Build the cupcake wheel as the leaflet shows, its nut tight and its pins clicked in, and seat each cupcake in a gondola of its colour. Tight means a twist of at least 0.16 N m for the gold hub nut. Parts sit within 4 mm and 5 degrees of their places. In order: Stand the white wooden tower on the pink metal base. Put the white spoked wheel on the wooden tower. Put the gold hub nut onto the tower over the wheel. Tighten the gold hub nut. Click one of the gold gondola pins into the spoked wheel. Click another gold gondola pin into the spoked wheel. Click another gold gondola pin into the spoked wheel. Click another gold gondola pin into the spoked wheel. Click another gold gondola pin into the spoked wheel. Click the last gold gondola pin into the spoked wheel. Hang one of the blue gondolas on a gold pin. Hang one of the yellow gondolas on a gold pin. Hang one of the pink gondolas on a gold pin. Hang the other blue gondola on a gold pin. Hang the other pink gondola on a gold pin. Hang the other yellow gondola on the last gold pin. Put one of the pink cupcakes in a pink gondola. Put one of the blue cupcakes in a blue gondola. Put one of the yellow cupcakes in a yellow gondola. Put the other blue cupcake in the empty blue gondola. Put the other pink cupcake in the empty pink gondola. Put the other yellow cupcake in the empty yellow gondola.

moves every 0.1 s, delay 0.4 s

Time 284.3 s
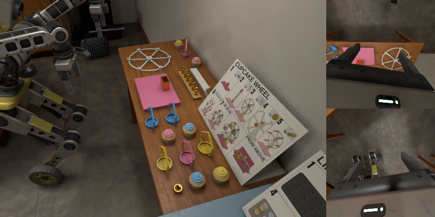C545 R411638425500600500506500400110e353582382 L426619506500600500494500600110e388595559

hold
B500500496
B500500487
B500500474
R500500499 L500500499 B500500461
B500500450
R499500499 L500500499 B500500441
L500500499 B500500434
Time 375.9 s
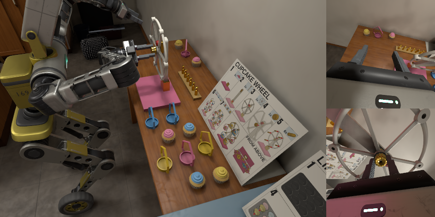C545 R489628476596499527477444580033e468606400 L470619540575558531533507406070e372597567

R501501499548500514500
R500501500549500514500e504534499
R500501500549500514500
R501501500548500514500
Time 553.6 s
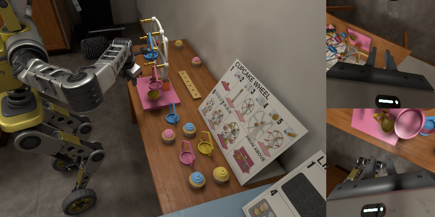C545 R470651437509593535574517435027e446594349 L399602525530594484468526591024e324578565

R531513485501517490500
R528514481501516489500
R525515477500514488500
R524516475499513488500
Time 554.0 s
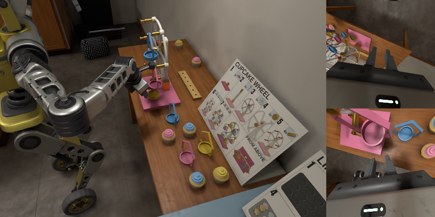C545 R483657430526589538561515422027e441600343 L399602525530594484468526591024e324578565

R523516477500512488500
R522517480500511489500
R520517486499508492500
R517515492499506495500
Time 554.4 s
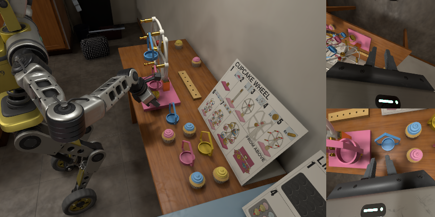C545 R496664420551581528542505409027e438603341 L399602525530594484468526591024e324578565

R512511496500503497500e506504505 Le501500500
R507506498500501498500e503505502
R503503499
hold
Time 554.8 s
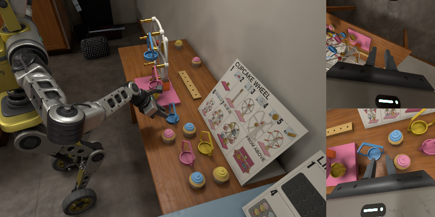C545 R505671414563575521531501405027e440604342 L399602525530594484468526591024e324578565

hold
R500501500
hold
hold
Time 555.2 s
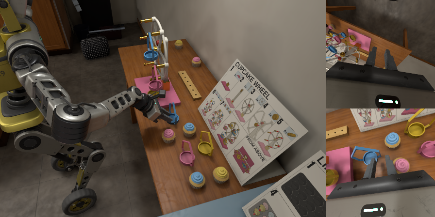C545 R507673413566573520529500404027e441605343 L399602525530594484468526591024e324579565

hold
R504505502500501501500
R509511504
R513516506
R515517506500501500500
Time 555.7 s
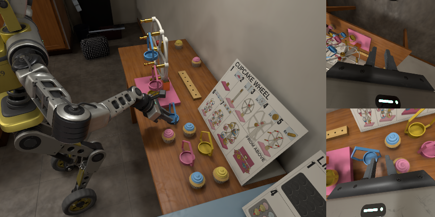C545 R507674413565573520529500404027e441605343 L399602525530594484468526591024e324579565

R514516504
R511512503
R508508502
R505505502
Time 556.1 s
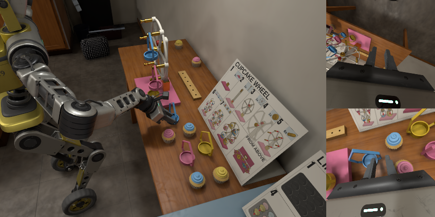C545 R513680415565574519527500404027e447605349 L399602525530594484468526591024e324579565

R502502501
hold
R500500500500500500473
hold
